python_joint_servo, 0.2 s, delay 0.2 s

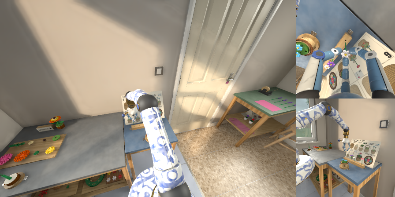R joints 4 49 7 73 -6 59 7, 634 2 138, 1 0 -100, 100 -5 1, 23, tips 0 -19 146, 17 10 146, -17 10 146. Torso joints 510. Base. Camera 21 117 810, 74 -32 -59, -39 -92 0
arm.servo_j([0.067, 0.850, 0.119, 1.268, -0.104, 1.021, 0.120])
arm.gripper.move(0.023)
arm.move_thumb(0.000, -0.019, 0.146)
arm.move_index(0.017, 0.010, 0.146)
arm.move_middle(-0.017, 0.010, 0.146)
torso.move(0.510)
base.move(0.000, 0.000, 0.000)

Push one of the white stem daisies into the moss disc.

arm.servo_j([0.092, 0.782, 0.119, 1.349, -0.103, 1.011, 0.101])
arm.gripper.move(0.009)
arm.move_thumb(0.000, -0.010, 0.142)
arm.move_index(0.004, 0.002, 0.140)
arm.move_middle(-0.004, 0.002, 0.140)
